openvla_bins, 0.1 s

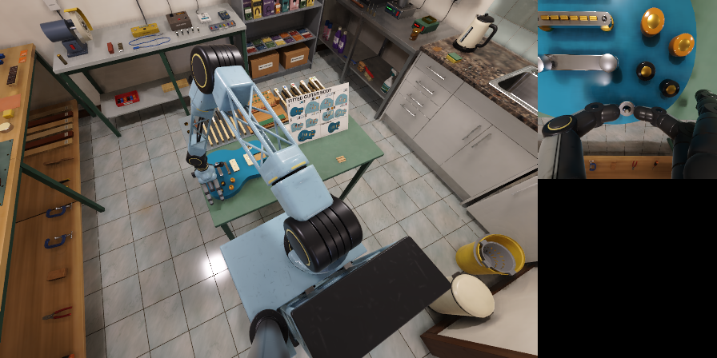R -324 29 1196, 0 50 86, 40 79 -46, 19, tips 0 -23 158, 30 113 166, 0 20 160, -30 113 166. Camera 1111, 0 -49 -87

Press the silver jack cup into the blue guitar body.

128 129 130 128 128 128 7 128 128 128 128 128 128 128 128 128 128 128 128
